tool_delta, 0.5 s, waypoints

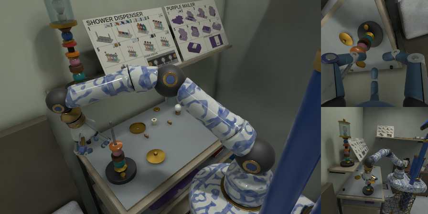R -266 530 570, 17 96 24, -95 10 29, 41, tips 0 -29 134, 24 14 133, -25 14 133. Base. Camera 734, -3 54 84, 100 5 0

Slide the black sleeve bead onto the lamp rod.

R476554546484533545494t500500499i497498500m503498500 B500500500
